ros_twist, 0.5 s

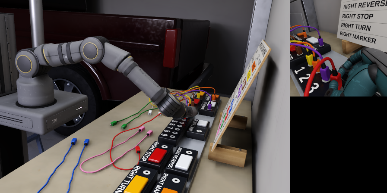R 601 235 54, -35 71 -61, 88 48 5, 4, tips 17 27 90, 15 49 91, 6 38 52. Base. Camera 780 -757 432, -32 90 -29, 93 35 6

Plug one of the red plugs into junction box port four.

twist: {linear: {x: -0.001, y: 0.000, z: -0.020}, angular: {x: 0.00, y: 0.00, z: 0.00}}
gripper: {position: 0.000}
thumb: {thumb_x: 0.000, thumb_y: 0.000, thumb_z: 0.000}
index: {index_x: 0.000, index_y: 0.000, index_z: 0.000}
middle: {middle_x: 0.000, middle_y: 0.000, middle_z: 0.000}
cmd_vel: {linear: {x: 0.000, y: 0.000}, angular: {z: 0.000}}
